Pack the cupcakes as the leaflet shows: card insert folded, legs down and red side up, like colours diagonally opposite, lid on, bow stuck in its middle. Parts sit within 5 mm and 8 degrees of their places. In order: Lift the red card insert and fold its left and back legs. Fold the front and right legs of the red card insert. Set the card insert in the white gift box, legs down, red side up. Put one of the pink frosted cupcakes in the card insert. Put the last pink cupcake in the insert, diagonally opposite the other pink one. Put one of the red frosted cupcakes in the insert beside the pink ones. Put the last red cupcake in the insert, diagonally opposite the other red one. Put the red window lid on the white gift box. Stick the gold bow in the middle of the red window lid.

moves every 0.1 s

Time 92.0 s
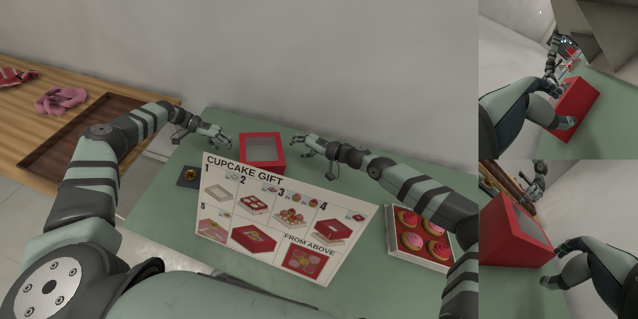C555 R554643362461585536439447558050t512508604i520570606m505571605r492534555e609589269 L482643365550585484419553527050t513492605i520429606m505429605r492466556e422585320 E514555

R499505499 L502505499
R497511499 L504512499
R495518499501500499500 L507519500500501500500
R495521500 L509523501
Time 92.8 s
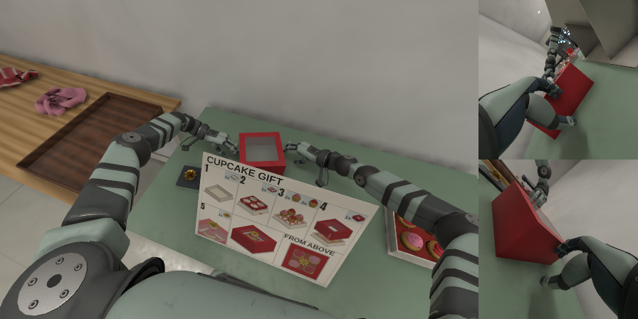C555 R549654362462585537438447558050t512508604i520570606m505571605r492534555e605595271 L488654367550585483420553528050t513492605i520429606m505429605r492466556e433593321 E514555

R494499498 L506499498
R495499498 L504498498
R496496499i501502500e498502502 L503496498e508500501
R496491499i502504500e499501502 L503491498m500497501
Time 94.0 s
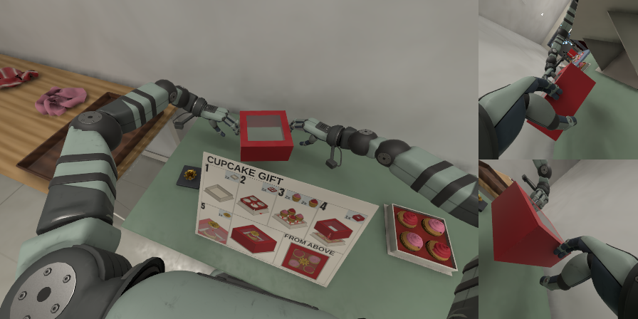C555 R548623362462585537438447558049t512508604i519568605m505571605r492534555e611580268 L490624367551585483420553527048t513492605i520429606m506432605r492466556e423576321 E514555

R496486498i503511500 L503487498
hold
Ri504512500 Lm498490501
hold
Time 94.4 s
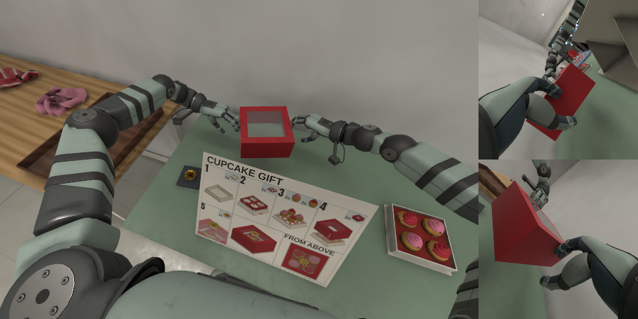C555 R548621362462585537439447559049t512508604i519569605m505571605r492534555e611579267 L489621367551584483420554527049t513492605i520429606m505431605r492466556e422574321 E514555

hold
Ri504512499 Lm498490500 B500499499
B501498496
B501497493
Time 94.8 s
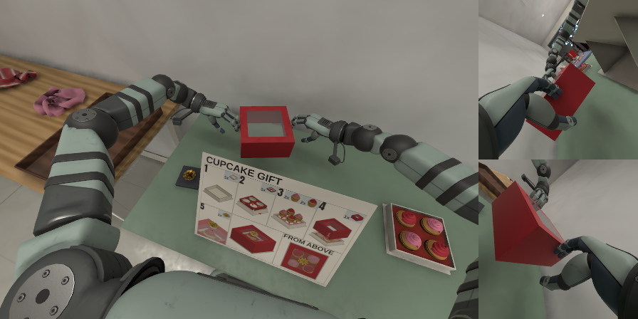C555 R548620362462585537439447559049t512508604i519569606m505571605r492534555e611579268 L490621367551584483420554527050t513492605i520429606m505430605r492466556e422574321 E514555

Ri505512499 Lm499490500 B501496491
B502494489
Ri505513499 B502493487
B502492485
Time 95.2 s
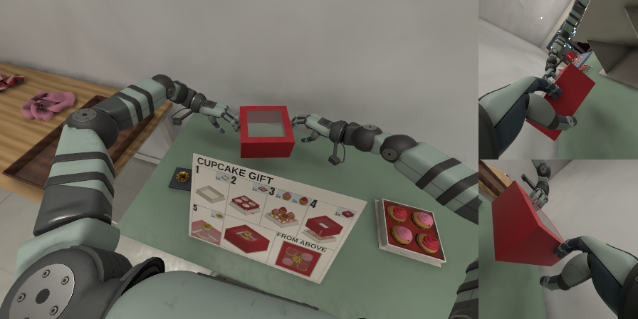C555 R548621362462585537439447559050t512508604i520570606m505571605r492534555e611579268 L489621367551584483420554527050t513492605i520429606m505430605r492466556e421574320 E514555

Ri505513498 B502492484
B503492484
Ri505513498 B502492483
B502491483
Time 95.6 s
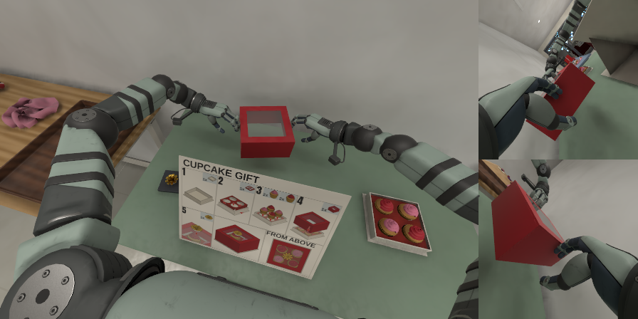C555 R548621362462585537439447559050t512508604i520570605m505571605r492534555e610579268 L489621367551584483420554527050t513492605i520429606m505430605r492466556e421574320 E514555

Lm499490500 B502492484
Ri505513499 B502493486
B502493487
B502494489
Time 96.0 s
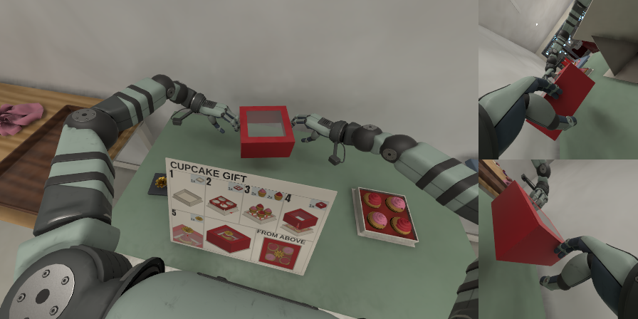C555 R548621362462585537439447559050t512508604i520571605m505571605r492534555e611579268 L489621367551584483420554527050t513492605i520429606m506430605r492466556e421574320 E514555

B502495491
B501497493
Lm498489500
Ri505512499 B500499498
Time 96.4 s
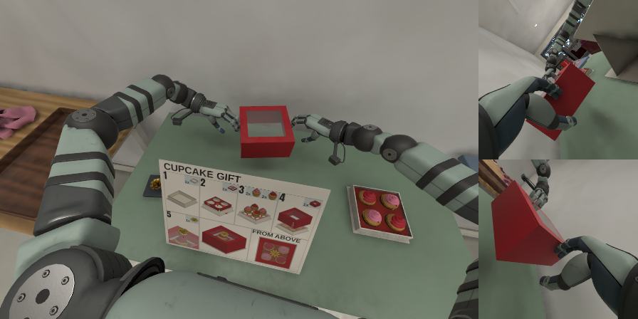C555 R548621362462585537439447559050t512508604i520571605m505571605r492534555e611579267 L489621367551584483420554527050t513492605i520429606m505430605r492466556e421574321 E514555

B500499498
B501498496
B501497494
B501495491
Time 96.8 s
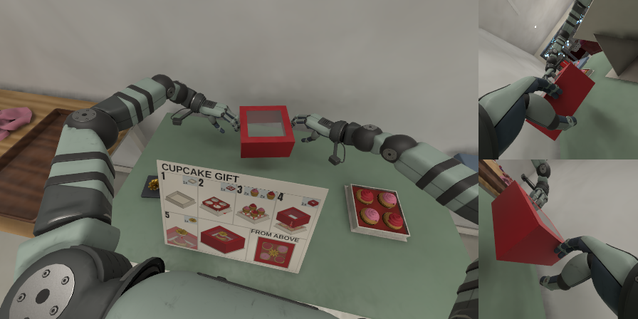C555 R549621362462585537439447559050t512508604i520571605m505571605r492534555e611579268 L489621367551584483420554527050t513492605i520429606m505430605r492466556e422574320 E514555

B502494489
Ri505512500 B502493487
B502493485
Ri505511499 B502492484
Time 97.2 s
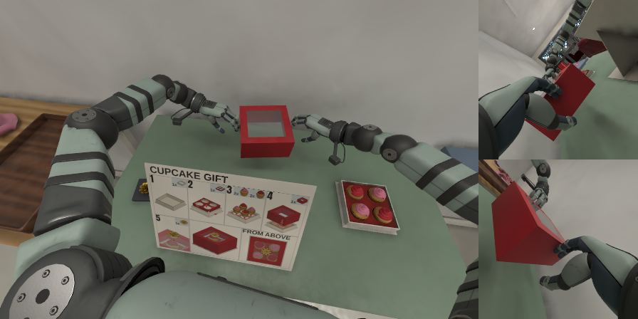C555 R548621362462585537439447559050t512508604i520571606m505571605r492534555e610579268 L489621367551584483420554527050t513492605i520429606m505430605r492466556e421574320 E514555

B503492483
B502491483
B502491483
B502492484
